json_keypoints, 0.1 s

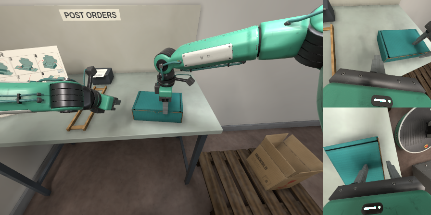R 578 -8 87, 1 -1 -100, -100 7 -1, 56. L 562 200 123, 70 -29 -65, -38 -93 1, 0. Base. Head 1 41. Camera 139 3 466, 75 1 -66, 2 -100 0
{"right": {"points": [576.5, -6.9, 207.2, 615.7, -10.1, 87.5, 539.6, -5.1, 86.8]}, "left": {"points": [477.1, 234.8, 200.5, 557.9, 190.4, 123.1, 565.4, 208.9, 122.9]}, "base": [0.0, 0.0, 0.000], "head": [0.020, 0.717]}

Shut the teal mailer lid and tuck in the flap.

{"right": {"points": [588.5, -6.7, 201.7, 615.8, -9.2, 78.8, 540.1, -4.2, 85.5]}, "left": {"points": [477.1, 234.7, 200.3, 557.8, 190.3, 122.8, 565.4, 208.8, 122.6]}}
